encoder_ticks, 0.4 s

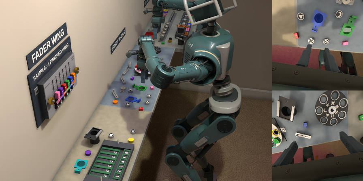R joints 122 73 -100 115 -73 105 -136, 369 -337 1018, 0 1 -100, -2 -100 -1, 110. L joints 120 61 -99 129 -68 95 -120, 330 224 995, 1 1 -100, -13 -99 -1, 32. Torso joints 314. Base. Camera 6 1742 1885, 20 -83 -53, -97 -23 0
3432,2881,913,3351,1221,3238,501,110,3417,2742,923,3513,1269,3129,682,32,314,0,0,2048

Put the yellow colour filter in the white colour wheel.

3431,2881,913,3351,1220,3238,502,110,3421,2951,926,3490,1214,3230,547,32,315,0,0,2048
